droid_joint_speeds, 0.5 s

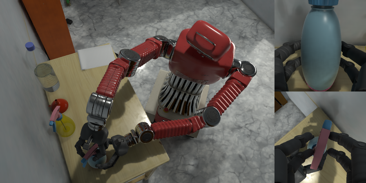R joints 146 18 -99 27 -84 89 -87, 839 -314 933, 45 -4 -89, 8 -99 9, 28, tips 19 -22 147, 18 22 147, -18 22 147, -18 -22 146. L joints 111 -18 -74 42 -142 24 -53, 826 -313 798, 71 -68 -21, -69 -72 2, 58, tips 19 37 146, 18 -36 145, -18 -40 146, -18 42 146. Torso joints 75. Camera 982 -125 1750, -49 -12 -87, -34 94 6

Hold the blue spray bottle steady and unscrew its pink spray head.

[0.00, -0.04, 0.04, -0.01, -0.02, 0.07, -1.59, 0.81, 0.000, 0.000, 0.000, 0.000, 0.000, 0.000, 0.000, 0.000, 0.000, 0.000, 0.000, 0.000, 0.00, 0.00, 0.00, 0.00, 0.00, 0.00, 0.00, 0.66, 0.000, 0.000, 0.000, 0.000, 0.000, 0.000, 0.000, 0.000, 0.000, 0.000, 0.000, 0.000, 0.000]
